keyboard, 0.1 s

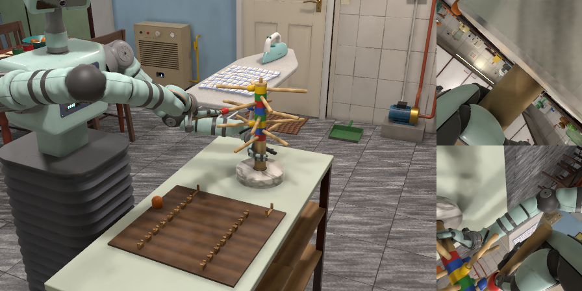R -20 558 1427, 91 24 35, -42 41 81, 4, tips 12 31 104, 18 48 105, 3 48 105. L 157 740 1490, 73 0 -69, 69 0 73, 36, tips 13 -15 105, 18 -64 105, 4 -64 105. Base. Camera 1657, -1 42 91, 100 2 0

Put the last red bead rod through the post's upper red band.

R> d8 w5 x4 thumb -1 -7 2 index 1 5 1 middle 0 3 0 L> x1
